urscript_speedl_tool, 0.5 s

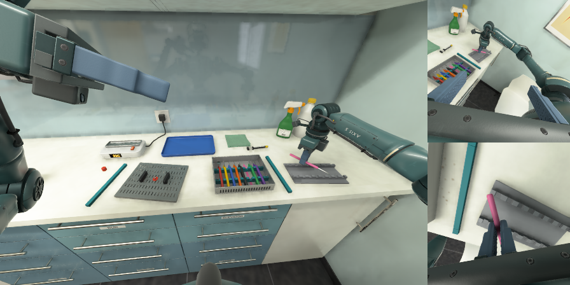R 373 389 451, 1 100 0, 78 0 62, 8. L -80 51 206, 88 41 23, 36 -27 -90, 110. Base. Head -1 34. Camera 469, 0 55 83, 100 0 0

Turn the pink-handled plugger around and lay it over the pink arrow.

speedl(in_tool([0.082, -0.111, 0.002, -0.01, 0.00, -1.57]), a=5) # right
rq_move(255) # right
speedl(in_tool([0.000, 0.000, 0.000, 0.00, 0.00, 0.00]), a=5) # left
rq_move(0) # left
set_base([0.000, 0.000, 0.000])
set_head([0.00, 0.00])
